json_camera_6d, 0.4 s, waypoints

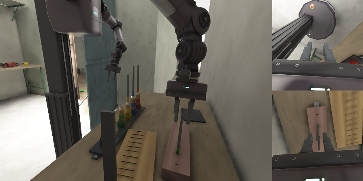R 147 91 431, -5 98 18, -94 -11 33, 26. L -194 -72 1035, -21 98 5, 97 21 11, 30. Base. Camera 379, 2 -96 -28
{"right": {"position": [0.147, 0.091, 0.431], "rotation": [-0.341, 0.155, -0.927, -0.938, -0.113, 0.327], "gripper": 0.026}, "left": {"position": [-0.194, -0.072, 1.035], "rotation": [-0.097, -0.076, 0.992, 0.972, 0.208, 0.111], "gripper": 0.030}, "base": [0.000, 0.000, 0.000]}

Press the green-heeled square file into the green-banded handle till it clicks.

{"right": {"position": [0.147, 0.091, 0.431], "rotation": [-0.344, 0.154, -0.926, -0.937, -0.115, 0.329], "gripper": 0.000}, "left": {"position": [-0.194, -0.072, 1.035], "rotation": [-0.096, -0.076, 0.992, 0.972, 0.208, 0.110], "gripper": 0.030}, "base": [0.000, 0.000, 0.000]}
